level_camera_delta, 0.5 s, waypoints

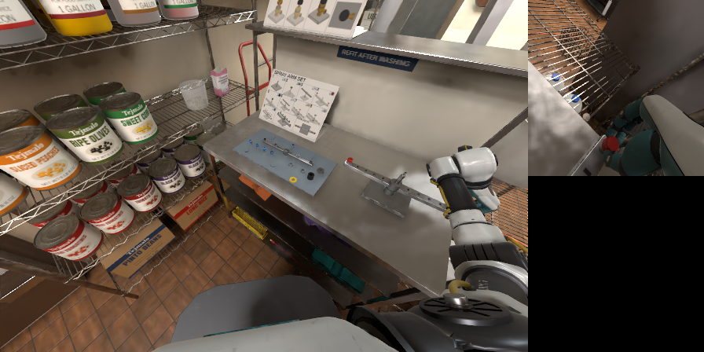R 694 547 327, 0 100 1, 91 0 -42, 14, tips 14 30 124, 24 59 125, 6 59 125, -10 43 56, -22 42 51. Base. Camera 1524, 0 76 66, 100 0 0

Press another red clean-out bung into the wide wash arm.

R499495500500499500486t504518495i498489496m499494498r499500501l500500500 B500500500
